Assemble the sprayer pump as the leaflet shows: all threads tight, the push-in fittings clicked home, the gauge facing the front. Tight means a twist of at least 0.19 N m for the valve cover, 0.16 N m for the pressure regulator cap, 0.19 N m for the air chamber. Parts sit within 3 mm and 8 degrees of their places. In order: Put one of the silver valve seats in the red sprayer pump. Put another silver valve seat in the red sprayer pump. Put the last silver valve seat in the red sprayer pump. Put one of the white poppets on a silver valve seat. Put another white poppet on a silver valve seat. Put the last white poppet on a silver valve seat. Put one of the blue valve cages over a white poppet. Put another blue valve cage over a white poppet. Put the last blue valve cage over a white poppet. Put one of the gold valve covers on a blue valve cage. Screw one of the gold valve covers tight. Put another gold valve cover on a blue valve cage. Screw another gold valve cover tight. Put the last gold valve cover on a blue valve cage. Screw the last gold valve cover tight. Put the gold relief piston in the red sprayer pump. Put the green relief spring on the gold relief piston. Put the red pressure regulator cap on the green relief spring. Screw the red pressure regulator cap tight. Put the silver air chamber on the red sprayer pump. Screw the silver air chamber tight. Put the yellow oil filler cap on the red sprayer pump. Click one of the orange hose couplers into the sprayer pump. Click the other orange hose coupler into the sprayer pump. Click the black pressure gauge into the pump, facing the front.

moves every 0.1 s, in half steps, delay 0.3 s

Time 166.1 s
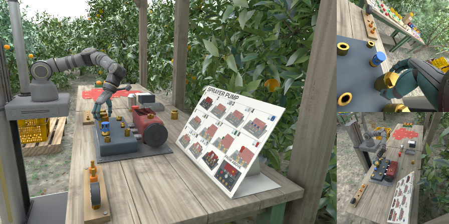C516 R430575488501600504458505409053t513506604i521572605m505572605e390508572

R502498499504358501500m500499500
R504492501502368499500
R508486500499376496500
R508484498497378497500
R508484498497376497500
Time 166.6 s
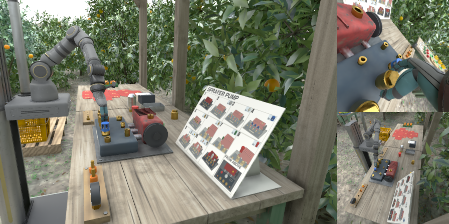C516 R429577489493599510554513417053t512507604i520572605m505572605e373482551

R506488498499368496500e462512401
R504492499501360496500
R504496501503352497500
R502498499503348497500
R500500500504348499500
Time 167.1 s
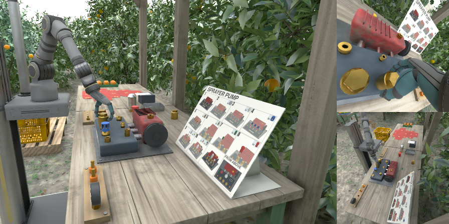C516 R430576489488599500598512487052t512507604i520572605m505572605e362479529

R496500501504348499500
R494500502502348499500
R494500500502348499500
R496500499501348502500
R496500499501348502500
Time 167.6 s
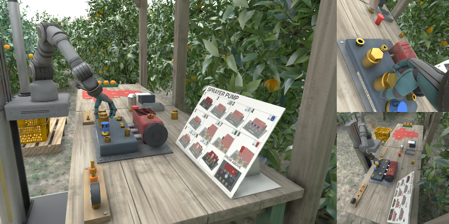C516 R430575489494599491561511579052t512507604i520572605m505572605e368492515

R496500501501350502500
R496500501501354502500
R498498501501392502500
R500498500501436502500
hold
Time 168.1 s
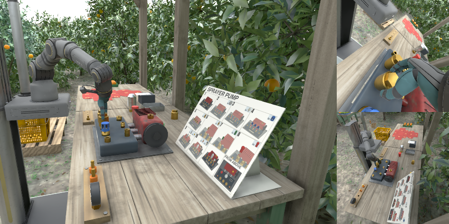C516 R430575489505599490462511592052t512507604i520572605m505572605e379507513

hold
hold
hold
Rt500503500i500498500m500498500
Rt500505500i500495500m500495500
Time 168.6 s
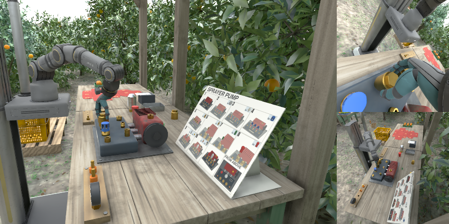C516 R430575489507600493430510571052t512507604i520572605m505572605e382510515

Rt500505500
Rt500505500i500495500m500495500
Rt500504500i500495500m500495500
Rt500504500i500495500m500495500
Rt500499500i500499500m500499500
Rt501509499i499496499m500496499
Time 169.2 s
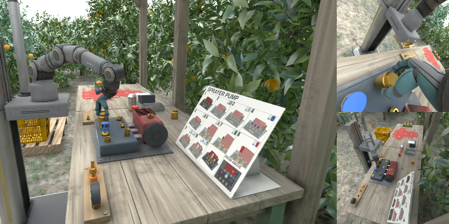C516 R430575489507600493430510571041t513512604i520565605m505566605e382510515

Rt501520496i499491498m500492497
Rt502528493i499487497m500487496
R501500502500504500500
R501498504498528501500t502527492i498486497m499486496
R501498504498560499500
R501500504498594499500
R503498503498620499500t502527492
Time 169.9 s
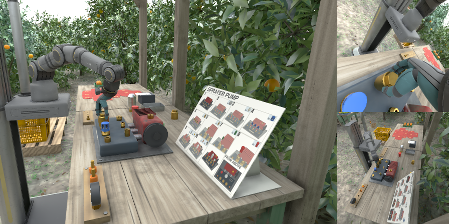C516 R430575489507600493433510574037t513514604i521563605m505564605e381510515

R503498503500636500500
R505498503500644500500e448424506
R504498501500646500500
R504498501500648500500
R504498499500648500500
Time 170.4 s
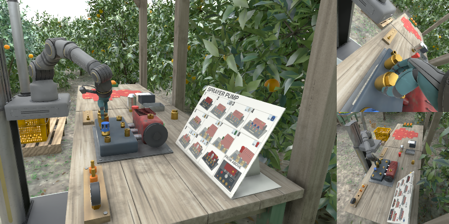C516 R430576489499599490504511599036t513514604i520563605m504563605e373500512

R504498499498646501500
R502498499498646501500
R501498498498646501500
R501498498498646501500i499488498m501489497
R499498496498646501500
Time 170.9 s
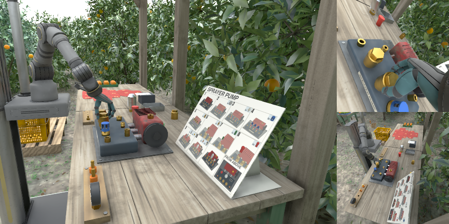C516 R430576489490599496591511540036t512514604i520562605m504563604e364485520

R499498498498640501500
R498500499498632501500
R498500499498626501500
R498500499498624501500
R499498498499626502500t503526493i497486497m500486497
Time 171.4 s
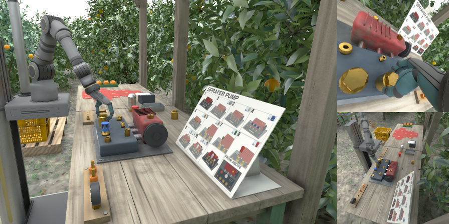C516 R430576489490599506589511455036t512515604i521563605m505564605e364478536

R500496500497632503500e597606660
R500496500497640503500
R501494502495644504500
R499496502497646503500
R499496504499646502500
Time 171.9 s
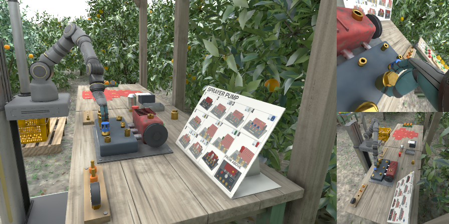C516 R430576488499599513520512403036t513514604i521563605m506563605e381491564

R497496505499632502500
R497498505499592502500
hold
hold
R499496502502506499500
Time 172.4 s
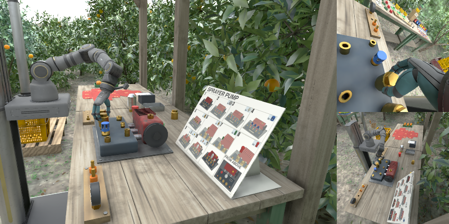C516 R430576488507599507435510425036t512514604i521563605m506564605e392512566

Rt503527492
hold
Rt502518496i498491498m500491497
R499496502502494499500t500504500i500498500m500498500
R500496500502492499500t499499500i500501500m500501500
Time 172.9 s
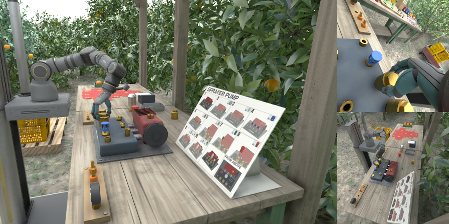C516 R430576488507600507428510431036t513515604i521563605m506564605e393513565

R500498500502488499500t499499500i500501500m500501500
R500498500502480499500t499499500i500502500m500502500
R500498500500462500500t500498500i500502500m500502500
R502498499499438498500t500493500i499507500m500507500
R502500499499406498500
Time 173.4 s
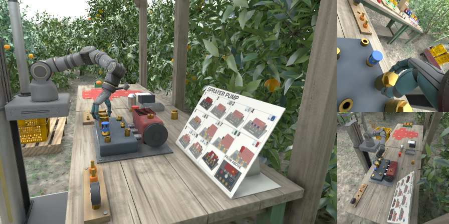C516 R429576489507599508432511427041t513512605i521566605m506566605e393512565

R502500499500380500500t500496500i499504500m500504500
R502500499500364500500
R500500500498356501500t500501500
R501502502498354501500
R502502501498356501500
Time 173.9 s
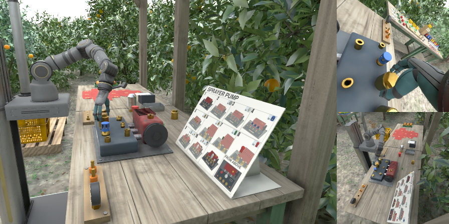C516 R430576489502599512488512401053t513506605i520572605m506572605e386499569

R504496501498362499500
R506490500497370497500
R506484500496370495500e421472366
R506484498498364494500
R506488498501358496500
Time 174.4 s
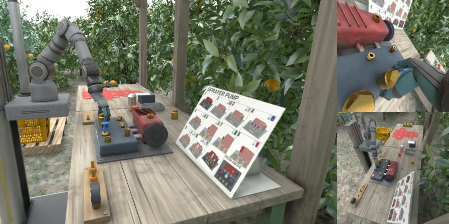C516 R429578489490599509574513434052t513507605i520572605m506572605e369479544

R506492500503354495500
R504496501503352497500
R501498502503352497500
R498500501502352499500
R496502501502352499500
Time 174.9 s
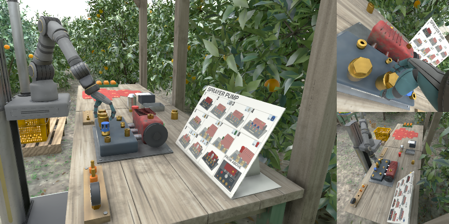C516 R430575489488599497597512523052t513507605i520572605m506572605e362482524

R496502501502352499500
R494502502502352499500
R494500502501354502500
R496500501501354502500
R496500501501354502500
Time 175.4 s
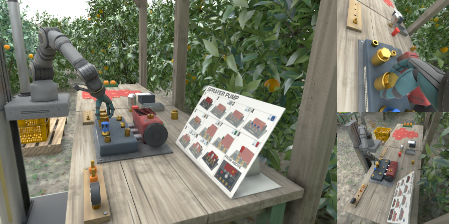C516 R430576489497599489530511595052t513507605i520572605m506572605e370496513

R498500499501356502500
R498498499501386502500
R500498500501430502500
hold
hold
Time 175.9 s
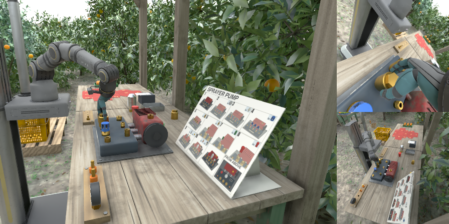C516 R429576489507599491438511578052t513507605i520572605m506572606e380508514

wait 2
Ri500499500m500499500
Rt500504500i500495500m500495500
hold
Rt500504500i500495500m500495500
Rt500504500i500495500m500495500
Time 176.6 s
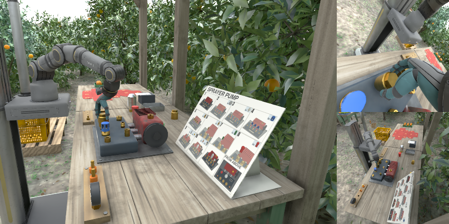C516 R429576489507599493428510568051t513507605i520570605m506571606e381509515

Rt500504500i500495500m500494500
Rt500499500i500495500m500494500
Rt500501500i500499500m500499500
Rt501512498i499495499m500495498
Rt501524495i499490498m499490496
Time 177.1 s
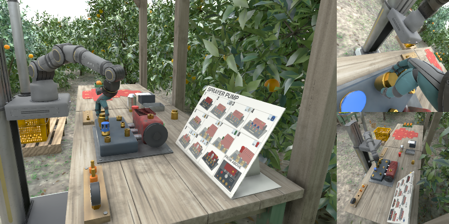C516 R429576489507599493428510569041t513510605i521563606m506564606e381509515

Rt502528493i498487497m499487495
R501498502500522500500
R503498503499552498500t502528493i498486497m500485496
R503498503499588498500m500486496
R503496503499618498500
R505496503500636500500
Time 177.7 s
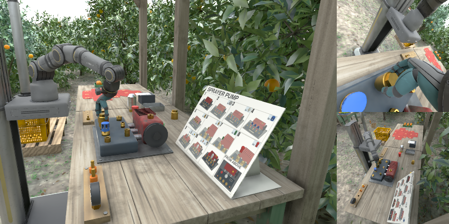C516 R429576489507599492435510575037t513514604i520562605m505563605e381509514

R504496501500644500500
R504496501500648500500
R504498499500650500500e445416528
R504498499500650500500
R504496499500650500500
